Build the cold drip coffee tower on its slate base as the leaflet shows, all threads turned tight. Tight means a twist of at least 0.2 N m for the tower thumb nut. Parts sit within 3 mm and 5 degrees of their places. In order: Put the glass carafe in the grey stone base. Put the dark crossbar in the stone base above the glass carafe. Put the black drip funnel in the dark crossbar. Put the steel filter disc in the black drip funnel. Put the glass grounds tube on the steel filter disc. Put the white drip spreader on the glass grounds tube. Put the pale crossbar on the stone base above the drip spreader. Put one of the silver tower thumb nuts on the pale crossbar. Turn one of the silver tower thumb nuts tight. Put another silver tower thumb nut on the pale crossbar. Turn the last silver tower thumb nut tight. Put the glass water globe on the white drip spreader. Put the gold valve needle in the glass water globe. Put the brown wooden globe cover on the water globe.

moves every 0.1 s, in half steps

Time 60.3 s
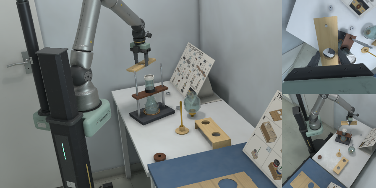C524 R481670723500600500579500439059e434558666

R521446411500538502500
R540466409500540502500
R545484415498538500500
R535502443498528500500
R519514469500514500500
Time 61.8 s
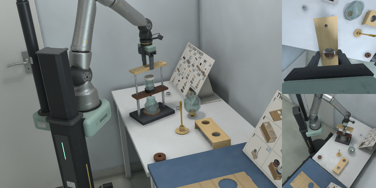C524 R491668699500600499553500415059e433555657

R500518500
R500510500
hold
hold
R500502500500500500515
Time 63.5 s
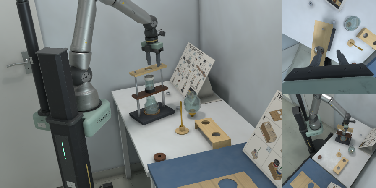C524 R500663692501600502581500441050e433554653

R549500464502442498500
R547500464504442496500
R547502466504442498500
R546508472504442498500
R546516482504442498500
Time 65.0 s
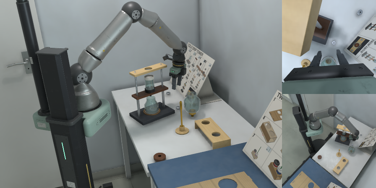C524 R528703704487599507551500586050e477583662

R517592542502454502500
R509594535502462500500
R502592522502474500500
R495586512502486500500
R496566504
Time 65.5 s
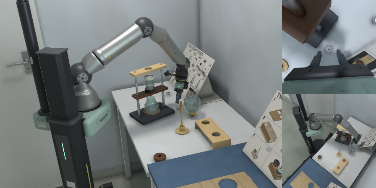C524 R530728710484599504527500596050e489604668

R496542500
R500520500
hold
hold
hold
hold
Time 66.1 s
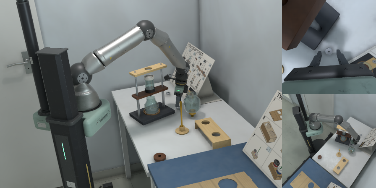C524 R530732710485599505527500596050e491607669

R500512500
R498524500
R498528500
R500526498
R500516498
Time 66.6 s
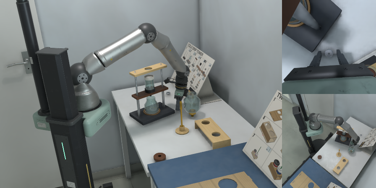C524 R530738710485599505527500596050e492611670

R500506500
hold
R500500500500498500462
hold
hold
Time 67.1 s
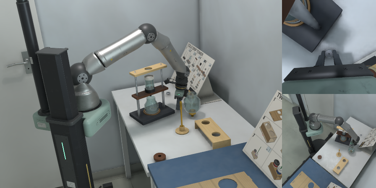C524 R529738710485599505526500596025e492612670

hold
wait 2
R500484500
R500464500
R500434500
R500410500
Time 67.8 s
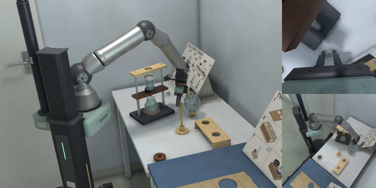C524 R529731710485599505526500596025e490606669

R500398500
R500396500
R500396500
R500396500
R500396500
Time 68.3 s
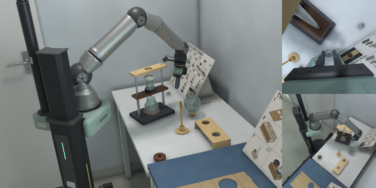C524 R529702710485599505527499596025e481588663

R500394500
R500394500
R498396502
R482400501498496502500
R464406499500492500500
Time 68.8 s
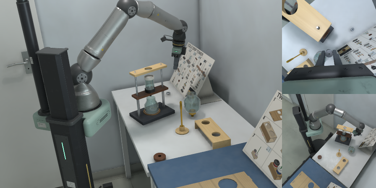C524 R528672710485599504525500597025e471576659

R444418499500486500500
R430428500500482502500
R428444500500482502500
R436462499500484500500
R462494499500490500500
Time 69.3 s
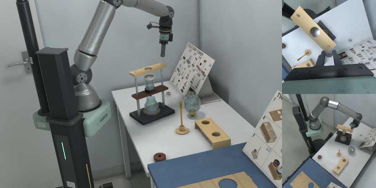C524 R510655710485599502511499599025e455563654

R488520501
R500520502
R500506500
hold
hold
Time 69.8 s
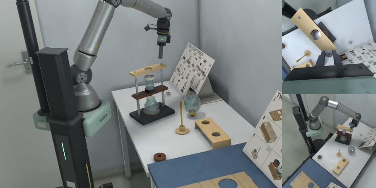C524 R509657710484599502509499600025e455563654

R500514500
R500528500
R500530500
R500526500
R500522500
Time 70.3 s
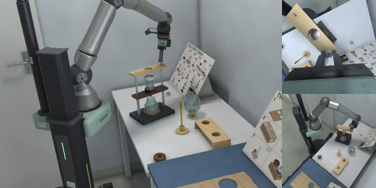C524 R509664710484599502509500600025e458565655

R500518500
R500510500
hold
hold
R500500500
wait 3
R500500500500500500512
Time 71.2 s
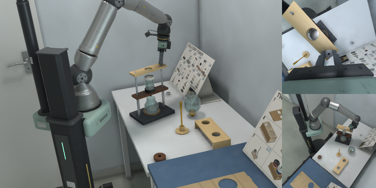C524 R508666710484599502509500600025e458565655

hold
hold
hold
R500500500500500496500
R500502500499500490500
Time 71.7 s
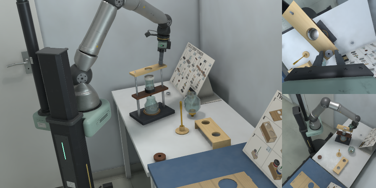C524 R509666710486599502509499600037e458565655

R500502500497500484500
R500500498498500480500
R500500498499492482500
R500500500499474490500
R502500500498460498500
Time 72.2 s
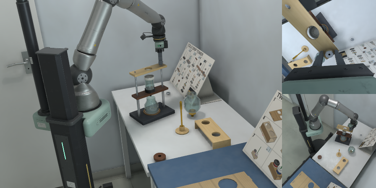C524 R508666710500600500500500600037e452562655

R502500500500456500500
R500500500502462500462
R500500500500480500500
R500500500
hold
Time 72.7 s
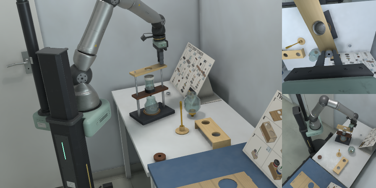C524 R509666710500600500474500597026e453562654

R500500500500514500500
R500500500500548500500
R500500500500580500500
R500500498500600500500
R500500498500610500500
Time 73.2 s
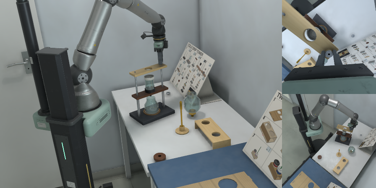C524 R509666710500600500528500596026e451562657

R500500498500614500500
R500500498500614500500
R500500498500614500500
R500500498498614500500
R500500498498614500500
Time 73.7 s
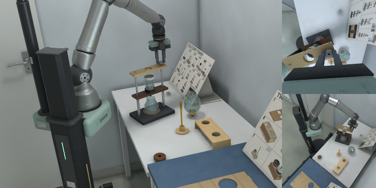C524 R509666710500600500598500519026e447561661

R500500498500614500500
R500500498500614500500
R500500498500614502500
R500500498500614502500
R500500498500614500500
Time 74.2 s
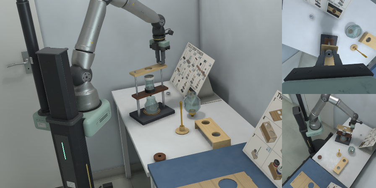C524 R509666710500600500561500421026e444562666

R500500498500614500500
R500500498500614502500
R500500498500614502500
R500500498498614500500
R500500498498614500500
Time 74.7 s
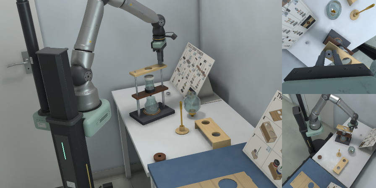C524 R509666710500600500457500410026e440562672

R500502498500614500500
R500502498500614500500
R500502498498614500500
R500502498498614500500
R500502498500610500500
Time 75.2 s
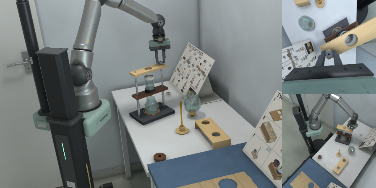C524 R509666710500600500400500497026e436564678

R500502498500598500500
R500500498500576502500
R500500498500540502500
R500500498498510500500
hold
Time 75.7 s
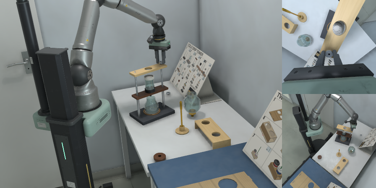C524 R509666710500600500414500551026e433565682

hold
R500500498500500500512
hold
hold
R500500502500498500500
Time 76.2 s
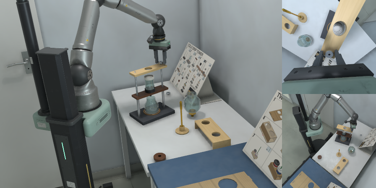C524 R509666710500600500414500551038e433565682

R500500502500484500500
R500502500500452500500
R500500500500420500500
R500500500500400500500
R500500500500390500500
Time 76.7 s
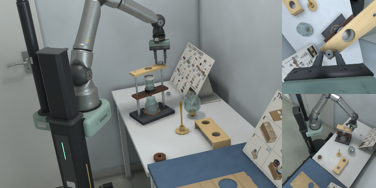C524 R509666710500600500400500498038e436564678

R500500500500386500500
R500500500500386500500
R500500500500386500500
R500500500500386500500
R500500500500386500500
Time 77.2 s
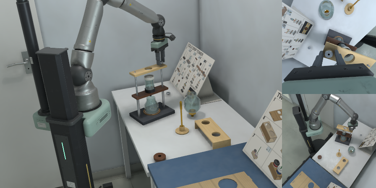C524 R509666710500600500456500410038e440562672

R500500500500386500500
R500500500500386500500
R500500500500386502500
R500500500500386502500
R500500500500388500500
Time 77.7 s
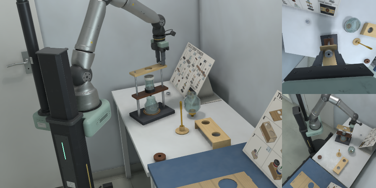C524 R509666710500600500561500420038e444562667

R500498500500386500500
R500500500500386500500
R500500500500386500500
R498500500500386500500
R500500500502386500500
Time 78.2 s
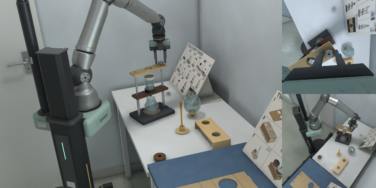C524 R509666710500600500598500518038e448562662

R500500500502386500500
R500500500500386500500
R500500500500386500500
R500500500500386500500
R500500500500392500500
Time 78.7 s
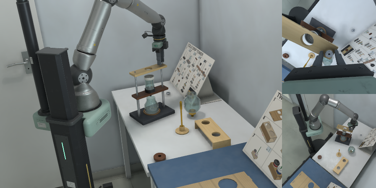C524 R509666710500600500529500596038e451562657

R500500500500402500500
R500500500500424500462
R500500500500462500500
hold
hold
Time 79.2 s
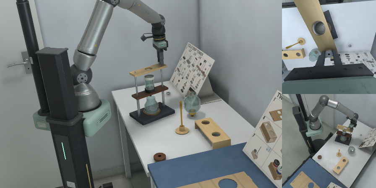C524 R509666710500600500474500597025e453562654

R500502500502514500500
R500502500500548500500
R500502500500580500500
R500502500500600500500
R500502498500610500500
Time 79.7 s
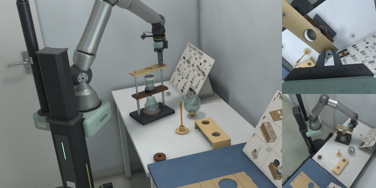C524 R509666710500600500528500596025e451562657

R500502498500614500500
R500502498498614500500
R500502498498614500500
R500502498500616500500
R500502498500614500500
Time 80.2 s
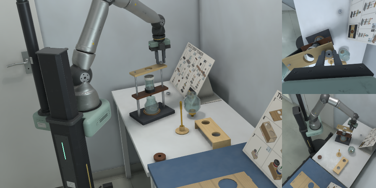C524 R509666710500600500598500519025e447561662

R500502498500614502500
R500502498500614502500
R500502498500614500500
R500502498498614500500
R500502498500614502500
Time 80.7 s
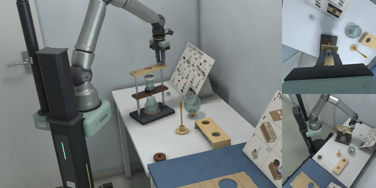C524 R509666710500600500562500421025e444562667

R498502498500616502500
R498502498500614500500
R498502498500614500500
R498502498500614502500
R498502500500614502500
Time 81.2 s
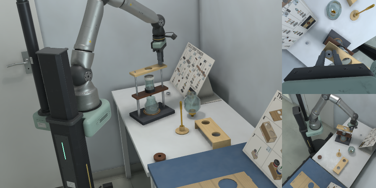C524 R509666710500600500457500409025e440562672

R500502500500614502500
R500502500500614500500
R500502500498614500500
R500502500498614500500
R500502500500610500500
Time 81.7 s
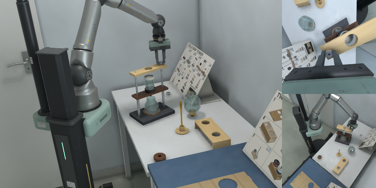C524 R509666710500600500400500497025e436564678

R500502500500598500500
R500502500500576500500
R500502500500538500500
R500502500500510500500
hold
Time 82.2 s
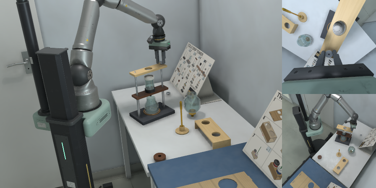C524 R509666710500600500414500550025e433566682

hold
R500502500500500500512
hold
hold
hold
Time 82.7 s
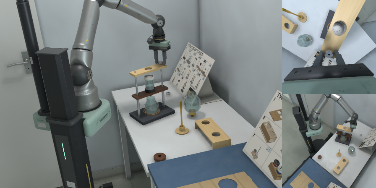C524 R509667710500600500414500551037e433566682

R500498500500486500500
R500498500500452500500
R502500500500420500500
R500500500500398500500
R500500500500390500500
